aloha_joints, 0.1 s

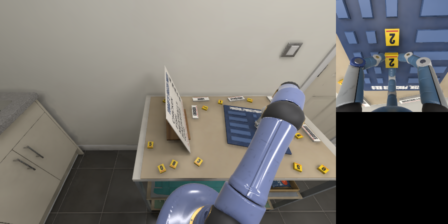R joints 36 54 -7 56 6 70 -89, 534 -384 57, 0 -1 -100, 68 74 0, 31, tips 0 -25 146, 20 11 145, -19 11 145. Torso joints 504. Base. Camera 21 152 680, 70 1 -71, 1 -100 0
[0.623, 0.937, -0.119, 0.985, 0.098, 1.219, -1.554, 0.22, 0.000, -0.025, 0.146, 0.020, 0.011, 0.145, -0.019, 0.011, 0.145, 0.504, 0.000, 0.000, 0.000]

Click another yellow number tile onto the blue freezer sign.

[0.621, 0.940, -0.120, 0.985, 0.098, 1.215, -1.550, 0.11, 0.000, -0.019, 0.144, 0.013, 0.005, 0.142, -0.012, 0.007, 0.143, 0.504, 0.000, 0.000, 0.000]
